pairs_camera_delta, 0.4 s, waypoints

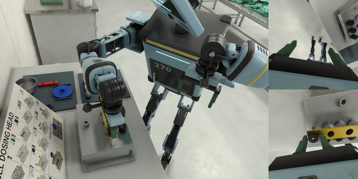R -86 158 774, -8 75 65, -37 -63 68, 41. L 225 29 745, -8 75 66, -85 -39 34, 110. Base. Camera 1612, 8 -75 -65

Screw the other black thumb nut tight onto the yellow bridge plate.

R: position x=-2 y=-18 z=-12 rotation rx=+0.0 ry=+0.1 rz=+0.0 | L: position x=+0 y=+0 z=+0 | base forward=+0 left=+0 turn_left=+0.0
